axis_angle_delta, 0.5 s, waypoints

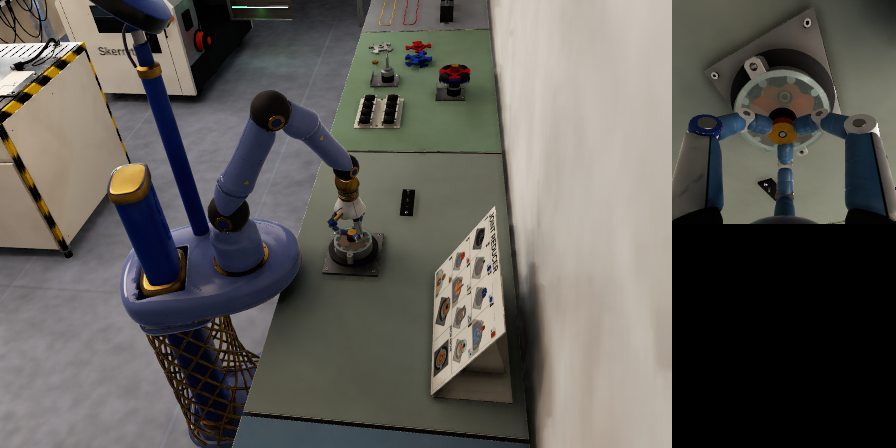R 395 67 81, 0 0 -100, -29 96 0, 24, tips 0 -22 131, 18 9 130, -15 10 130. Base. Camera 257 -1249 1249, 5 76 -65, 98 -15 -9

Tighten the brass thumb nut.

position: 0.3 -0.4 0.1; rotation: 0.00 0.00 -1.00 63.8; gripper: 0.9; thumb: 0.0 1.4 -0.9; index: -2.0 -0.8 -1.4; middle: 1.4 -1.1 -1.2
base: 0.0 0.0 0.0
